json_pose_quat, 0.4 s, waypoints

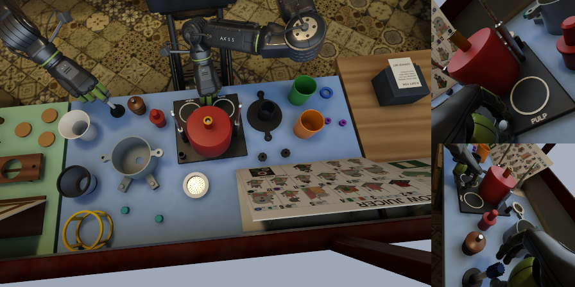R 330 -322 902, 1 0 -100, 68 73 1, 29, tips 15 25 124, 24 68 126, 6 69 126, -10 40 66, -21 39 60. L 336 -3 800, 1 0 -100, -99 -14 -1, 13, tips 14 -31 124, 25 -57 125, 7 -61 125, -10 -43 56, -22 -42 51. Base. Camera 722 1 1513, -29 2 -96, 13 99 -2
{"right": {"position": [0.330, -0.322, 0.902], "rotation": [0.003, 0.366, 0.931, 0.002], "gripper": 0.029, "thumb": [0.015, 0.025, 0.124], "index": [0.024, 0.068, 0.126], "middle": [0.006, 0.069, 0.126], "ring": [-0.010, 0.040, 0.066], "little": [-0.021, 0.039, 0.060]}, "left": {"position": [0.336, -0.003, 0.800], "rotation": [0.006, -0.753, 0.658, -0.005], "gripper": 0.013, "thumb": [0.014, -0.031, 0.124], "index": [0.025, -0.057, 0.125], "middle": [0.007, -0.061, 0.125], "ring": [-0.010, -0.043, 0.056], "little": [-0.022, -0.042, 0.051]}, "base": [0.000, 0.000, 0.000]}

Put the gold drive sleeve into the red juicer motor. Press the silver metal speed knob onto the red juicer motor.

{"right": {"position": [0.331, -0.322, 0.892], "rotation": [0.002, 0.366, 0.931, 0.003], "gripper": 0.003, "thumb": [0.015, 0.032, 0.125], "index": [0.024, 0.059, 0.126], "middle": [0.006, 0.059, 0.126], "ring": [-0.010, 0.040, 0.065]}, "left": {"position": [0.335, -0.003, 0.807], "rotation": [0.005, -0.749, 0.663, -0.003], "gripper": 0.031, "thumb": [0.015, -0.024, 0.124], "index": [0.023, -0.068, 0.125], "middle": [0.007, -0.071, 0.125], "ring": [-0.010, -0.041, 0.062], "little": [-0.021, -0.040, 0.056]}}
